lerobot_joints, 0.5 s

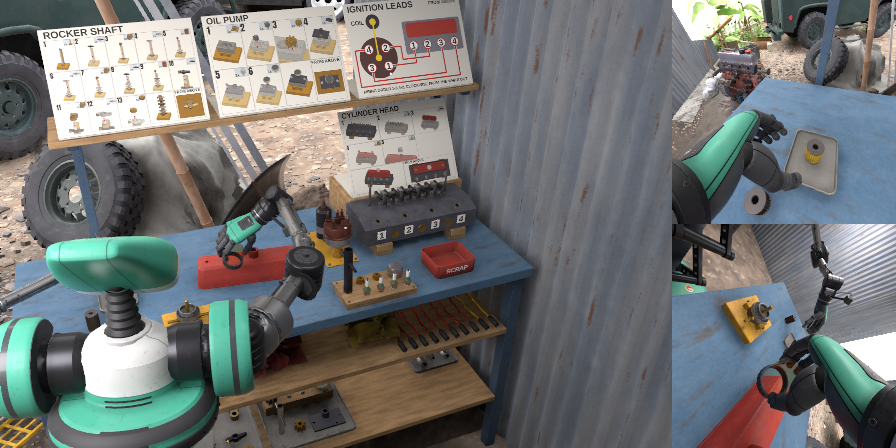R joints 98 38 -82 49 132 -88 -112, 622 -204 152, 29 27 -92, -47 88 10, 49, tips 16 13 124, 21 77 126, 4 77 125, -13 71 122, -28 73 109. L joints 79 53 -73 111 35 -80 119, 607 193 104, 41 -34 -85, -63 -78 1, 63, tips 15 -7 124, 21 -86 126, 4 -86 125, -12 -86 122, -28 -88 109. Torso joints 228. Base. Camera -976 -265 1186, 85 -13 -51, -15 -99 0
{"right_j1.pos": 97.6, "right_j2.pos": 37.7, "right_j3.pos": -81.6, "right_j4.pos": 49.4, "right_j5.pos": 131.7, "right_j6.pos": -88.3, "right_j7.pos": -111.8, "right_grip.pos": 51, "right_thumb_x.pos": 15.6, "right_thumb_y.pos": 13.2, "right_thumb_z.pos": 124.2, "right_index_x.pos": 20.8, "right_index_y.pos": 76.7, "right_index_z.pos": 125.5, "right_middle_x.pos": 4.1, "right_middle_y.pos": 77.3, "right_middle_z.pos": 125.2, "right_ring_x.pos": -12.6, "right_ring_y.pos": 70.8, "right_ring_z.pos": 121.7, "right_little_x.pos": -27.8, "right_little_y.pos": 72.9, "right_little_z.pos": 109.1, "left_j1.pos": 78.8, "left_j2.pos": 53.0, "left_j3.pos": -72.7, "left_j4.pos": 110.5, "left_j5.pos": 35.1, "left_j6.pos": -80.2, "left_j7.pos": 119.1, "left_grip.pos": 66, "left_thumb_x.pos": 14.9, "left_thumb_y.pos": -7.5, "left_thumb_z.pos": 124.5, "left_index_x.pos": 21.1, "left_index_y.pos": -85.9, "left_index_z.pos": 125.7, "left_middle_x.pos": 3.6, "left_middle_y.pos": -85.8, "left_middle_z.pos": 125.0, "left_ring_x.pos": -12.5, "left_ring_y.pos": -86.1, "left_ring_z.pos": 121.7, "left_little_x.pos": -27.6, "left_little_y.pos": -88.4, "left_little_z.pos": 109.5, "t1.pos": 228.1, "forward.pos": 0.0, "left.pos": 0.0, "turn_left.pos": 0.0}

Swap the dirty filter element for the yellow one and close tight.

{"right_j1.pos": 97.5, "right_j2.pos": 37.6, "right_j3.pos": -81.6, "right_j4.pos": 49.2, "right_j5.pos": 131.8, "right_j6.pos": -88.4, "right_j7.pos": -111.9, "right_grip.pos": 35, "right_thumb_x.pos": 15.4, "right_thumb_y.pos": 26.4, "right_thumb_z.pos": 122.5, "right_index_x.pos": 20.1, "right_index_y.pos": 70.6, "right_index_z.pos": 124.7, "right_middle_x.pos": 4.8, "right_middle_y.pos": 70.6, "right_middle_z.pos": 123.6, "right_ring_x.pos": -12.6, "right_ring_y.pos": 70.6, "right_ring_z.pos": 121.7, "right_little_x.pos": -27.8, "right_little_y.pos": 72.7, "right_little_z.pos": 109.1, "left_j1.pos": 78.9, "left_j2.pos": 48.8, "left_j3.pos": -72.7, "left_j4.pos": 103.4, "left_j5.pos": 34.0, "left_j6.pos": -76.6, "left_j7.pos": 116.8, "left_grip.pos": 66, "left_thumb_x.pos": 14.9, "left_thumb_y.pos": -7.5, "left_thumb_z.pos": 124.5, "left_index_x.pos": 21.1, "left_index_y.pos": -86.1, "left_index_z.pos": 125.7, "left_middle_x.pos": 3.6, "left_middle_y.pos": -85.9, "left_middle_z.pos": 124.9, "left_ring_x.pos": -12.4, "left_ring_y.pos": -86.8, "left_ring_z.pos": 121.6, "left_little_x.pos": -27.7, "left_little_y.pos": -88.6, "left_little_z.pos": 109.6, "t1.pos": 229.0, "forward.pos": 0.1, "left.pos": 0.0, "turn_left.pos": 0.0}
